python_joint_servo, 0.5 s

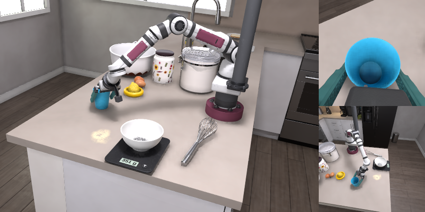R joints -38 62 72 -70 59 100, 516 206 46, 50 -41 -76, -64 -77 0, 80. Camera -86 1289 625, 27 -86 -44, -94 -33 8
arm.servo_j([-0.660, 1.078, 1.264, -1.226, 1.035, 1.740])
arm.gripper.move(0.080)

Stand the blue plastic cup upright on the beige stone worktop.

arm.servo_j([-0.753, 0.863, 1.320, -1.170, 1.227, 1.583])
